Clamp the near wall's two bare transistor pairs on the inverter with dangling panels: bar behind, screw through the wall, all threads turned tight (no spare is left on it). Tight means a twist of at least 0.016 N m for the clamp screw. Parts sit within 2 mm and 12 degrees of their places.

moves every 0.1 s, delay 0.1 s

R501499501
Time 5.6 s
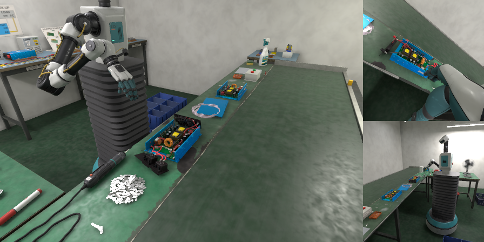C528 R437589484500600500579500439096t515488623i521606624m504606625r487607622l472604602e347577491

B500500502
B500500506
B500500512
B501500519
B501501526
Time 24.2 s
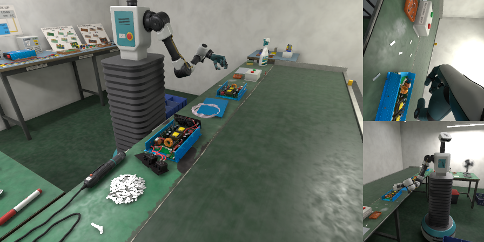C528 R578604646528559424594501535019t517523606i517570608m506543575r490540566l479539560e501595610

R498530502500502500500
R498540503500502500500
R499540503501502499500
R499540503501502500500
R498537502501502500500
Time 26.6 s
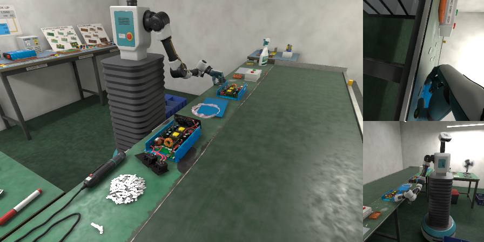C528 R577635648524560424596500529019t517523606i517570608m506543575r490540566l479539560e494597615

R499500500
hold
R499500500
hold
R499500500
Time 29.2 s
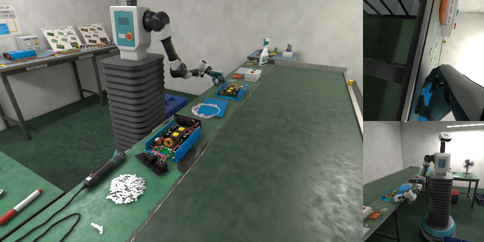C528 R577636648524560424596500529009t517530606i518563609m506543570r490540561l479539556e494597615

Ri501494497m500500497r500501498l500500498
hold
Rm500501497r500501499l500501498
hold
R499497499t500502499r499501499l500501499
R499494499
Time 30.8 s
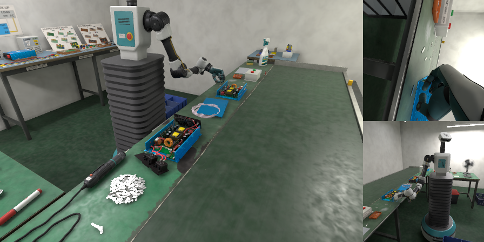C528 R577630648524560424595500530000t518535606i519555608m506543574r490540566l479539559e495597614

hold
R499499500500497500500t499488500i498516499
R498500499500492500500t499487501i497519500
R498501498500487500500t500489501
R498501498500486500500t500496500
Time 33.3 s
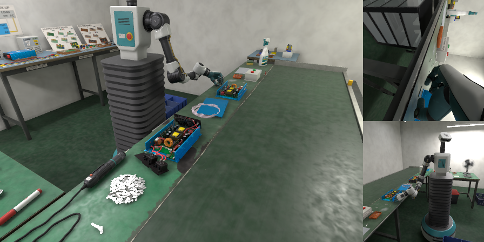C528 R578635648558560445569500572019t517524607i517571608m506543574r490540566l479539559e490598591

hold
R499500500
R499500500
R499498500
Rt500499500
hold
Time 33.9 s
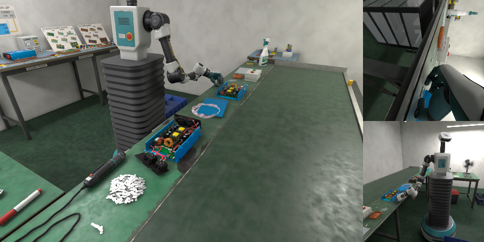C528 R577636648558560445569500572018t517524606i517571608m506543574r490540566l479539559e490598591

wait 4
R500499501
hold
R499500500
R499500500t500501500i500498500
Rt501505500i501494500
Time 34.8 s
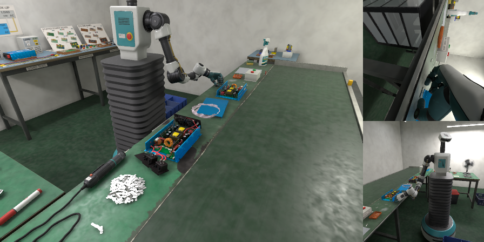C528 R578636648558560445569500572019t516523606i517571608m506543574r490540566l479539559e490598591

R499500500
Ri501494499
Ri501494499
R499500500t501502500
R499499500t501502500i501495500
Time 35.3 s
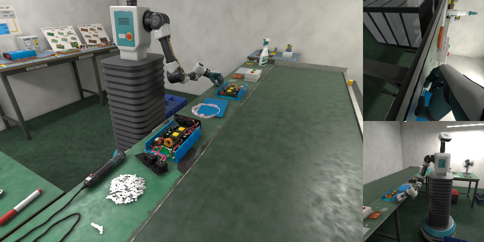C528 R578636648558560445569499572011t517528606i518563608m506543574r490540566l479539559e490598591

Rt501503500i501495500
Rt500500499i500499499
R499500499t500503498i500497498m500500498r500501498l500501498
Rm500500497r500500497l501500497
Rt501504499i501495498m500500497r500500497l501500497
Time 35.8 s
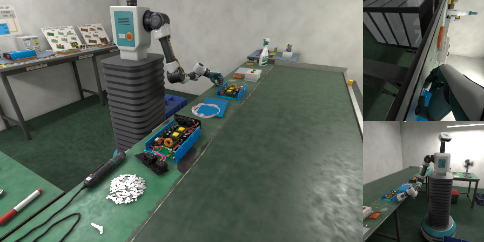C528 R578636648558560445569500572010t517529606i518562608m506543573r490540565l479539558e490598591

Rm500500497r500500497l501500497
Rm500500497r500500497
hold
Rm500500497r500501497l500501498
hold
Rm500500497
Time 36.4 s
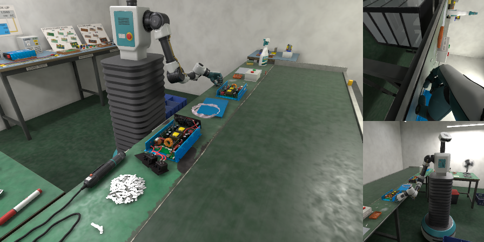C528 R577636648558560445569500572009t517529607i518563608m506544567r490541559l479540554e490598591

Rm500501498r499501499l500501499
R500498500
R500496500
R500494500
R499492500t500501499i501496498
R499491500t499501499m500500502r500500501l500500501
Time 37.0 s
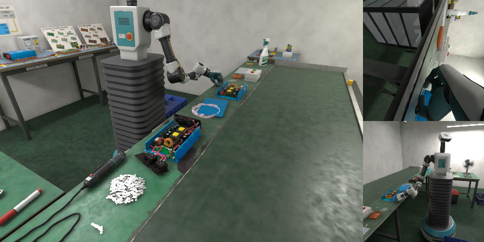C528 R578635648558560445569500572009t518529607i518563608m506544565r490542558l479541552e491598591

R499491500500500500500l500499502
R499491501m500499502r500500502
R499492501
hold
R500497500
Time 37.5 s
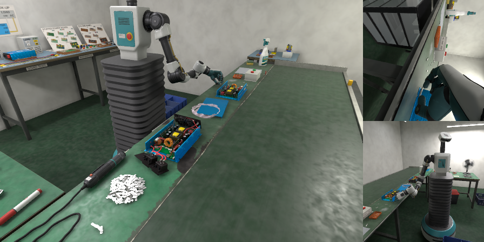C528 R578632648558560445569500572009t517529607i518562608m506544567r490541560l478540554e491597590

hold
hold
R499498501
R501497503503501502500
R503497505507502505500
R505497507509502506500
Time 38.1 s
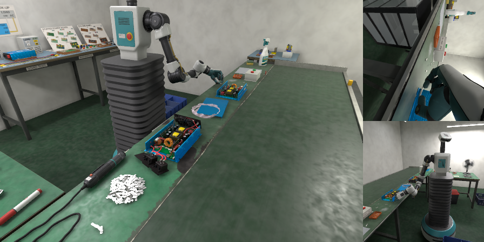C528 R578631648557561445570500572009t517529607i518562608m506544567r490541560l478540554e492597590

R505498507510502506500
R505497507510503506500
R505497507510503507500
R505497507509503507500
R505497507509502506500
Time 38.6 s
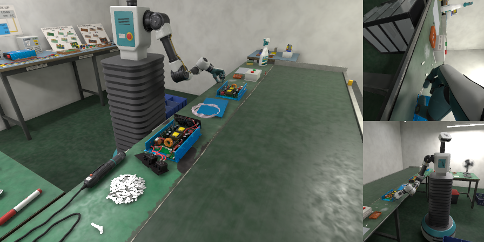C528 R580631652547576454573496568009t517529607i518562608m506544567r490541560l478540554e497595590

R505497507510502506500
R504498507510502506500
R505497507509503506500
R505497507509503506500
R505497507510502506500
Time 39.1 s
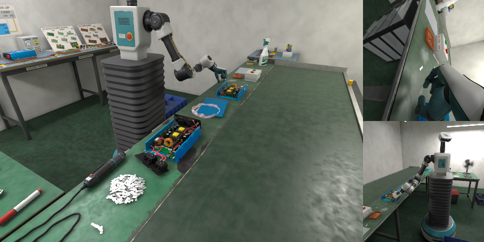C528 R583632656536587466576494564009t517529607i518562608m506544567r490541560l478540554e503593590

R504498507510502506500
R505498506509502506500
R505497507509503506500
R505497507510503506500
R504498507510503507500
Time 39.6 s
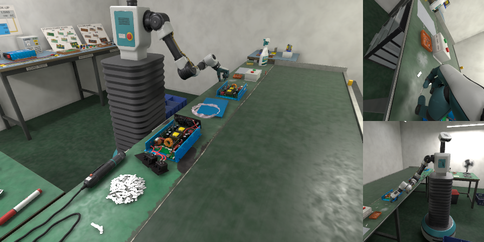C528 R585631660525595479580492560009t517529607i518562608m506544567r490541560l478540554e509589589

R505498506509502506500
R505498506509502506500
R505498507510502506500
R504498507510503506500
R504497507510503506500
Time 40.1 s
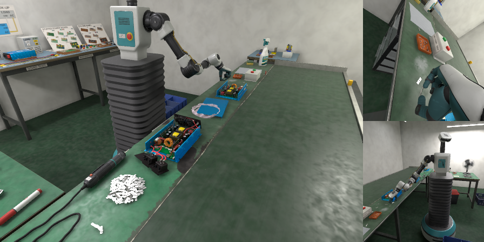C528 R588632664513599494583492555009t517529607i518562608m506544567r490541560l478540554e513586587

R505498506509502506500
R505498506509502506500
R505498507509502506500
R504498507510503506500
R504498507510503506500
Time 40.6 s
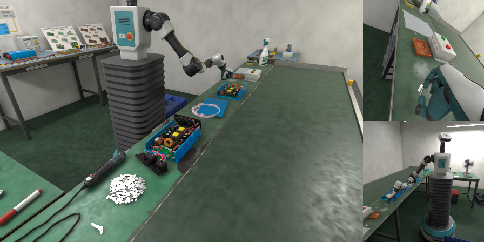C528 R590631668502599510586493550009t517529607i518562608m506544567r490541560l478540554e517583587

R504498507510503506500
R505498507509502506500
R504499506509502506500
R504498506509502506500
R504498506510503506500
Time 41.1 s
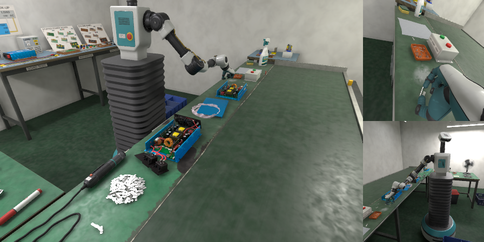C528 R592631672492596526589495545009t517529607i518562608m506544567r490541560l478540554e520581588

R505498507510503506500
R504499507509503506500
R504498507509502506500
R504498507509502506500
R504499506509502506500
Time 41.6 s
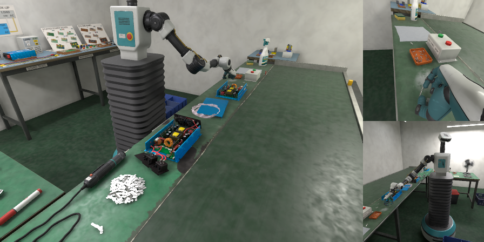C528 R594631676483589542591498540009t517529607i518562608m506544567r490541560l478540554e522579589

R502502504506502504500
R500506501
R498509500
R498508500
R499507500
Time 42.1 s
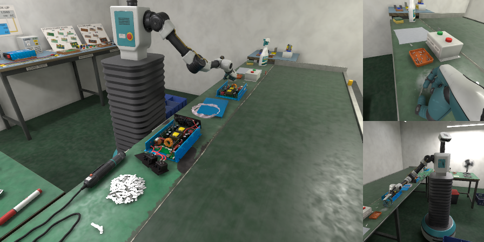C528 R596634678479584550592500538009t517529607i518562608m506544567r490541560l478540554e522580592

R499505500
hold
R498500500
hold
hold
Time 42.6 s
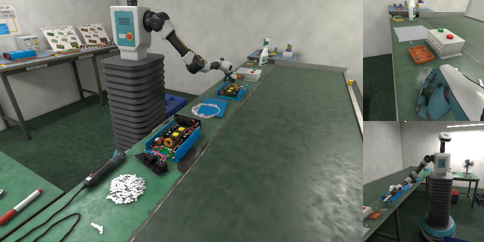C528 R596637678479584550592500538009t517529607i518562608m506544567r490541560l478540554e521581594

hold
hold
hold
R499498499
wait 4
R499499499
hold
R498500500
R498500500
R498500500
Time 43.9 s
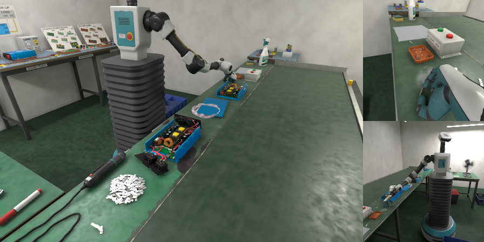C528 R596637678479584550592500538009t517529607i518562608m506544567r490541560l478540554e521581594

R499500500
hold
R499498500
hold
hold
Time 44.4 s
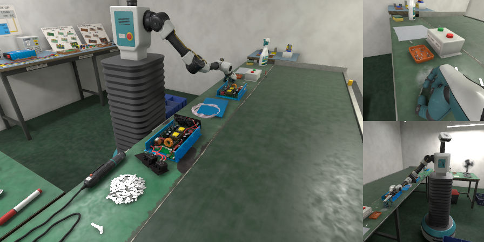C528 R595637678479584550592500538009t517529607i518562608m506544567r490541560l478540554e521581594

hold
hold
hold
Rt499502498i500497499
Rt500501499i500499500
Rt500499500i500501500
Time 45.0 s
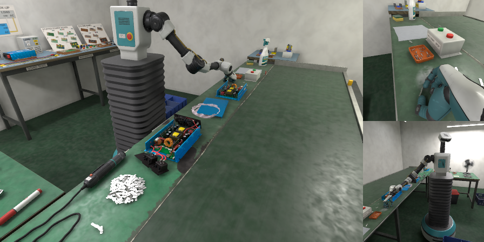C528 R596637678479584550592500538009t517529607i518562608m506544567r490541560l478540554e521581594

Rt500497501i500503500
Rt500496501i500503500
Rt500498500i500503500m500500501r500500501l500500501
Ri500502500
hold
hold
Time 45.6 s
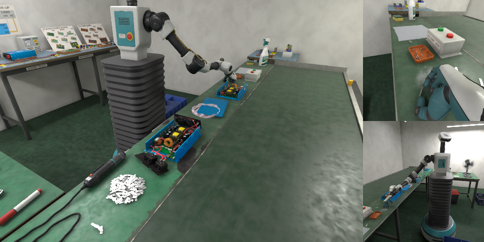C528 R596637678479584550592500538014t517526607i518567608m506544568r490541561l478540555e521581594

R498496500
R498494500
R499493500m500500502r500500502l501500501
R499492500m500500504r500499503l501499503
R498490501494499497500i499500500m500500504r500499503
R497486502487499494500m500500503r500500502l500499502
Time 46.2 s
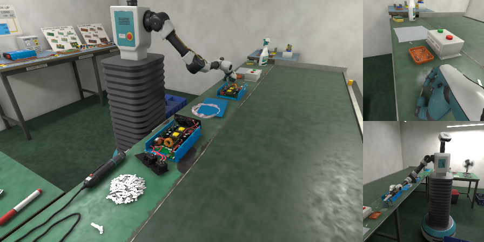C528 R595635678479585549592500538014t517526607i518567608m506543571r490541563l479539557e521580593

R497484504483500492500m500500502r500500502l500500502
R497484503482501492500
R498484503481500492500m500500501
R498484503481500492500
R497485504481500492500
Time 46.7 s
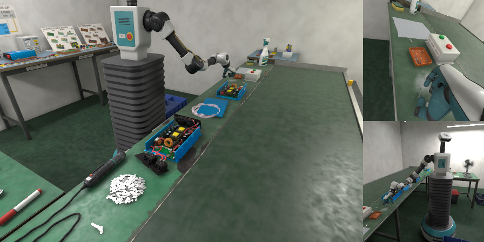C528 R595629678492597522592499539014t517526607i517567608m506543574r490540566l478539560e520583598

R497486503481500493500
R497489502486500495500
hold
hold
hold
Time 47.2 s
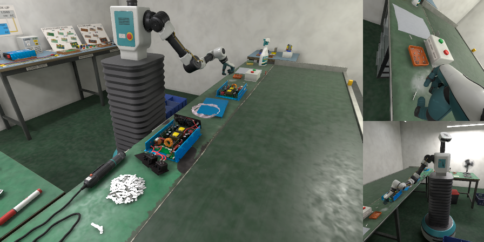C528 R595625678500600500592500538014t517526607i517567608m506543574r490540566l478539560e517585610

hold
Ri500501501
Rt501496506i499507508
Rt501484515i498520516
Rt500471516i498531514
Rt500469508i500525506
